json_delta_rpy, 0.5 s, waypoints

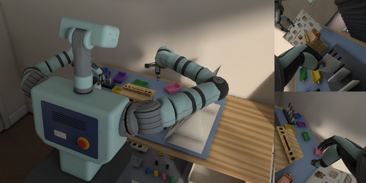R 542 -92 1041, 8 4 -100, 90 42 9, 40, tips 13 13 105, 18 66 106, 3 66 105. L 486 236 929, 0 0 -100, -1 100 0, 0, tips 13 -33 104, 17 -45 105, 3 -45 105. Base. Camera -616 -499 1799, 75 33 -58, 42 -91 2

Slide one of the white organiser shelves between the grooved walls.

{"right": {"position": {"x": 1.2, "y": 1.8, "z": -0.5}, "grip": 0.51, "thumb": {"thumb_x": 0.1, "thumb_y": 0.1, "thumb_z": 0.0}, "index": {"index_x": 0.0, "index_y": 0.1, "index_z": 0.0}, "middle": {"middle_x": 0.5, "middle_y": 0.4, "middle_z": 0.0}}, "left": {"position": {"x": 1.1, "y": 2.5, "z": 0.4}, "rotation": {"roll": 0.0, "pitch": 0.1, "yaw": 0.0}, "grip": 0.01, "thumb": {"thumb_x": 1.1, "thumb_y": -10.5, "thumb_z": -4.4}, "index": {"index_x": -0.5, "index_y": 7.5, "index_z": -2.9}, "middle": {"middle_x": 0.2, "middle_y": 4.2, "middle_z": -1.9}}, "base": {"forward": -3.5, "left": -4.2, "turn_left": 0.0}}
